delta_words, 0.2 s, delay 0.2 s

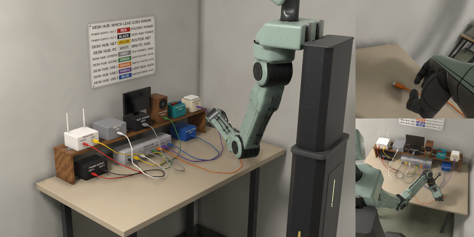R 314 955 2305, 6 95 30, 98 0 -20, 7, tips 23 38 128, 24 75 130, 8 53 89, -13 48 79. Base. Camera 1760, 0 32 95, 100 0 0

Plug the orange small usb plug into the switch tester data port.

R right 8 down 25 away 27 ccw 4 open 1t500500500i500500500m500500500r500500500
